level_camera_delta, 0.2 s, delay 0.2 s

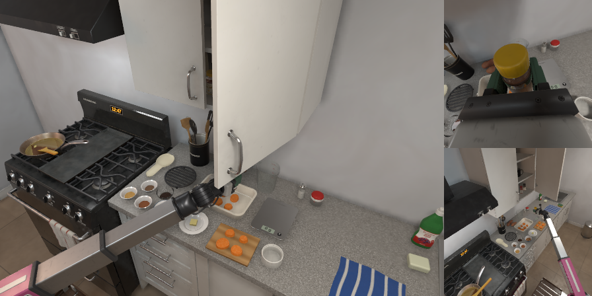R 48 783 889, 63 18 76, 77 0 -64, 42. Camera 1098, 0 58 81, 100 0 0

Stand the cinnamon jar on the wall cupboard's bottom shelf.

R480407542500496499490
